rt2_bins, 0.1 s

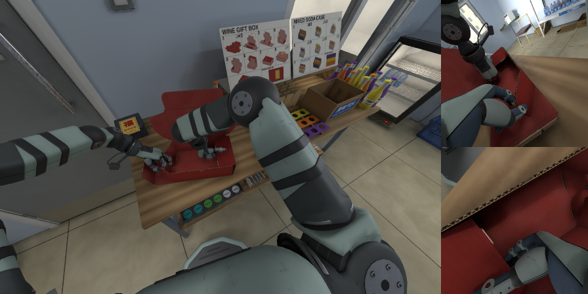R 503 -109 834, 12 -82 -56, 19 57 -80, 57, tips 33 -27 94, 18 39 102, 3 46 105, -10 46 102. L 489 135 838, -18 0 -98, 2 100 -1, 10, tips 26 -39 101, 20 -48 102, 4 -77 105, -6 -24 65. Base. Camera 125 -18 1369, 59 -18 -79, -28 -96 0

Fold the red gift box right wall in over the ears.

0 128 128 131 133 128 124 58 128 128 128 126 130 129 128 128 128 128 128 128 128 128 128 128 128 128 255 128 128 128 128 128 128 128 128 128 128 128 128 128 128 128
